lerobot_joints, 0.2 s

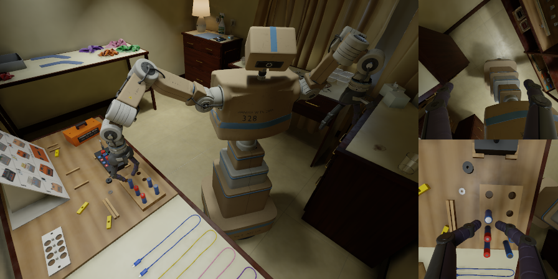R joints -3 125 -21 85 -64 37 -32, 257 -649 905, 0 0 -100, -51 86 0, 25, tips 0 -21 146, 0 20 146. L joints 160 2 -133 77 -83 72 -129, 371 173 1114, 0 0 -100, 0 -100 0, 126, tips 0 75 146, 0 -74 147. Torso joints 380. Base. Camera 867 -478 1556, -74 21 -64, 25 97 2
{"right_j1.pos": -2.6, "right_j2.pos": 125.3, "right_j3.pos": -21.1, "right_j4.pos": 84.6, "right_j5.pos": -64.5, "right_j6.pos": 37.2, "right_j7.pos": -31.8, "right_grip.pos": 20, "right_thumb_x.pos": 0.0, "right_thumb_y.pos": -21.1, "right_thumb_z.pos": 145.7, "right_index_x.pos": 0.0, "right_index_y.pos": 20.4, "right_index_z.pos": 146.4, "left_j1.pos": 160.0, "left_j2.pos": 1.6, "left_j3.pos": -132.8, "left_j4.pos": 76.6, "left_j5.pos": -83.5, "left_j6.pos": 71.7, "left_j7.pos": -128.8, "left_grip.pos": 100, "left_thumb_x.pos": 0.0, "left_thumb_y.pos": 74.6, "left_thumb_z.pos": 146.0, "left_index_x.pos": 0.0, "left_index_y.pos": -74.0, "left_index_z.pos": 146.5, "t1.pos": 380.0, "forward.pos": 0.0, "left.pos": 0.0, "turn_left.pos": 0.0}

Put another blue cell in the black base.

{"right_j1.pos": -2.4, "right_j2.pos": 125.2, "right_j3.pos": -21.2, "right_j4.pos": 84.6, "right_j5.pos": -64.4, "right_j6.pos": 37.2, "right_j7.pos": -31.8, "right_grip.pos": 20, "right_thumb_x.pos": 0.0, "right_thumb_y.pos": -21.2, "right_thumb_z.pos": 145.7, "right_index_x.pos": 0.0, "right_index_y.pos": 20.5, "right_index_z.pos": 146.3, "left_j1.pos": 160.0, "left_j2.pos": 1.6, "left_j3.pos": -132.9, "left_j4.pos": 76.6, "left_j5.pos": -83.4, "left_j6.pos": 71.7, "left_j7.pos": -128.8, "left_grip.pos": 100, "left_thumb_x.pos": 0.0, "left_thumb_y.pos": 74.6, "left_thumb_z.pos": 146.0, "left_index_x.pos": 0.0, "left_index_y.pos": -74.0, "left_index_z.pos": 146.5, "t1.pos": 380.0, "forward.pos": 0.0, "left.pos": 0.0, "turn_left.pos": 0.0}
